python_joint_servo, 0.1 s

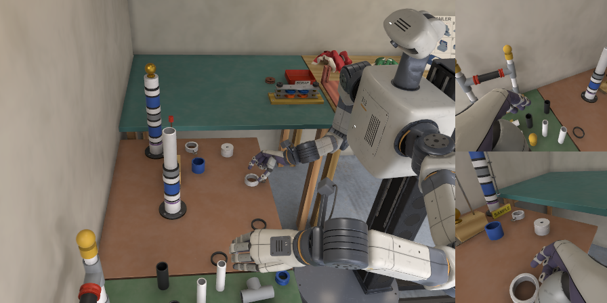R joints -13 18 -35 131 -44 -90 121, 412 -185 43, 65 17 -74, 26 -97 1, 40, tips 15 9 124, 15 85 125, 6 44 74, -10 40 66, -22 39 59. L joints 75 69 -47 75 109 -80 6, 576 415 368, -10 -52 -85, -98 20 -1, 96, tips 15 12 123, 21 -106 124, 4 -106 125, -13 -107 122, -28 -104 102. Torso joints 627. Camera 783 916 1015, -18 -78 -61, -98 19 5
right.servo_j([-0.219, 0.320, -0.617, 2.290, -0.764, -1.575, 2.112])
right.gripper.move(0.040)
right.move_thumb(0.015, 0.009, 0.124)
right.move_index(0.015, 0.085, 0.125)
right.move_middle(0.006, 0.044, 0.074)
right.move_ring(-0.010, 0.040, 0.066)
right.move_little(-0.022, 0.039, 0.059)
left.servo_j([1.317, 1.201, -0.826, 1.311, 1.896, -1.398, 0.100])
left.gripper.move(0.096)
left.move_thumb(0.015, 0.012, 0.123)
left.move_index(0.021, -0.106, 0.124)
left.move_middle(0.004, -0.106, 0.125)
left.move_ring(-0.013, -0.107, 0.122)
left.move_little(-0.028, -0.104, 0.102)
torso.move(0.627)

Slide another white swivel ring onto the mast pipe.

right.servo_j([-0.220, 0.318, -0.613, 2.238, -0.767, -1.535, 2.143])
right.move_little(-0.021, 0.039, 0.059)
left.servo_j([1.317, 1.201, -0.826, 1.312, 1.896, -1.398, 0.101])
